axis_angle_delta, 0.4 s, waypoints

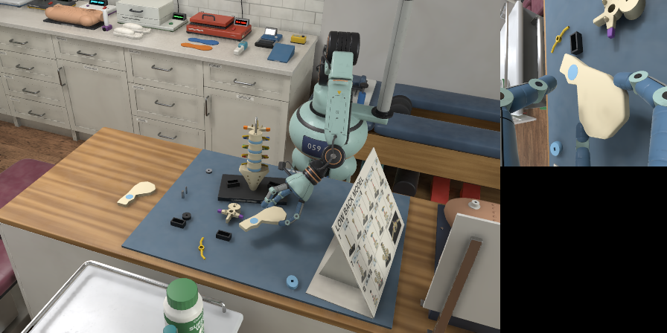R 655 -19 98, 53 -56 -64, -44 46 -77, 75, tips 0 -43 145, 42 22 145, -41 22 145. Base. Camera 1755 295 1054, -77 -28 -57, -36 93 3

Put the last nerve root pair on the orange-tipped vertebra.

position: -0.3 0.0 -2.6; rotation: 0.07 -0.02 1.00 0.5; gripper: 6.0; thumb: 0.0 0.0 0.0; index: -4.1 -0.8 -1.4; middle: 4.2 -0.8 -1.5
